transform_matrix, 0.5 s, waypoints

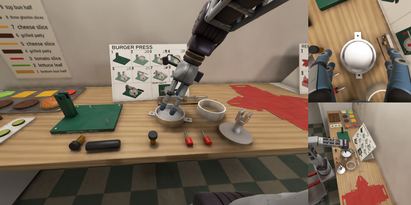R 652 -36 87, 21 27 -94, 79 -61 0, 126, tips 18 -74 147, 18 74 147, -18 74 147, -18 -74 147. Base. Head -21 31. Camera 332 158 291, 80 -31 -51, -36 -93 0
matrix: 0.572 0.793 0.211 0.652 0.745 -0.609 0.272 -0.036 0.344 0.002 -0.939 0.087; gripper: 0.126; thumb: 0.018 -0.074 0.147; index: 0.018 0.074 0.147; middle: -0.018 0.074 0.147; ring: -0.018 -0.074 0.147
base: 0.000 0.000 0.000
head: -0.364 0.541

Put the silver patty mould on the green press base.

matrix: 0.562 0.802 0.203 0.647 0.756 -0.598 0.267 -0.034 0.335 0.004 -0.942 0.026
